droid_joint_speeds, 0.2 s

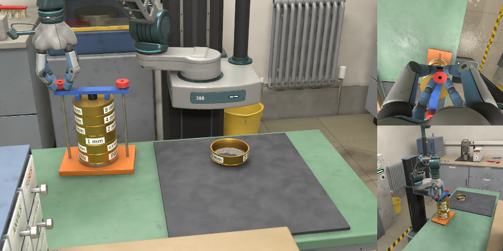R joints 104 -76 37 53 38 90 152, 405 -413 248, 0 0 -100, -79 61 0, 27, tips 0 -23 157, 22 0 157, 0 23 157, -23 0 158. Torso joints 574. Base. Camera 1612 -211 707, -89 10 -45, 11 99 0

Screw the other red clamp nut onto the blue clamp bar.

[0.04, -0.03, 0.02, -0.03, -0.06, 0.01, -0.08, 0.92, 0.000, -0.062, 0.034, 0.093, 0.000, 0.054, 0.000, 0.093, 0.055, -0.093, 0.003, 0.055, 0.000, 0.000, 0.000, 0.00]
